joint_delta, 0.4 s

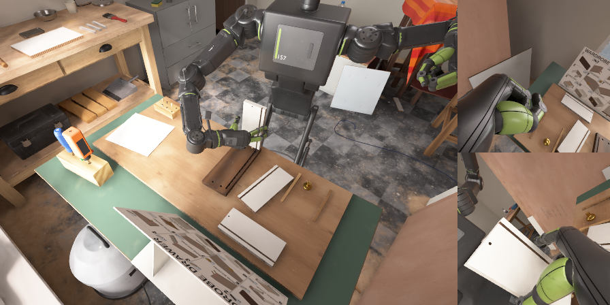R joints 59 27 -73 64 145 -97 -16, 358 -58 981, -98 14 -15, 14 99 0, 96, tips 15 -12 123, 24 102 126, 7 107 125, -10 40 63, -21 39 59. L joints 58 114 -23 126 111 -64 86, 353 341 1256, 35 -65 -68, -77 -61 19, 0, tips 35 -65 102, 20 -42 64, 5 -40 64, -10 -38 59, -22 -38 55. Torso joints 447. Base. Camera 1025 149 1594, -61 -27 -74, -42 91 1

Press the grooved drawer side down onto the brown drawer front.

R507488502470499483495500t500501500i500503499m500500500r500500503l500500501 Lt500500500i500500500m500500501r500500501l500501500 B500500500
